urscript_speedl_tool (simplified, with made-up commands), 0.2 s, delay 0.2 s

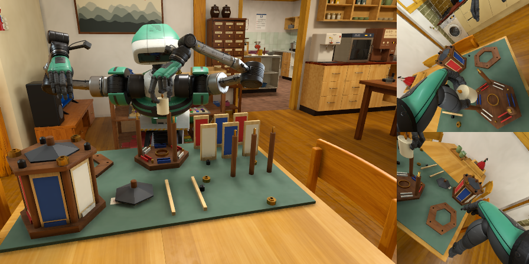R -488 191 973, 1 100 0, 37 -1 -93, 96, tips 15 -12 123, 21 106 124, 4 106 125, -13 107 122, -28 104 102. L -130 205 939, 1 100 -2, 77 1 64, 37, tips 13 -26 126, 23 -77 126, 3 -78 125, -10 -40 66, -21 -39 60. Base. Camera 468, 0 34 94, 100 0 0

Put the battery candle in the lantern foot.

right: speedl(in_tool([0.000, 0.000, 0.000, 0.00, 0.00, 0.00]), a=5)
right: rq_move(0)
right: set_thumb([0.000, 0.000, 0.000])
right: set_index([0.000, 0.000, 0.000])
right: set_middle([0.000, 0.000, 0.000])
right: set_ring([0.000, 0.000, 0.000])
right: set_little([0.000, 0.000, 0.000])
left: speedl(in_tool([0.027, -0.009, 0.223, 0.00, -0.01, 0.30]), a=5)
left: rq_move(198)
left: set_thumb([0.000, 0.000, 0.000])
left: set_index([0.000, 0.000, 0.000])
left: set_middle([0.000, 0.000, 0.000])
left: set_ring([0.000, 0.000, 0.000])
left: set_little([0.000, 0.000, 0.000])
set_base([0.000, 0.000, 0.00])
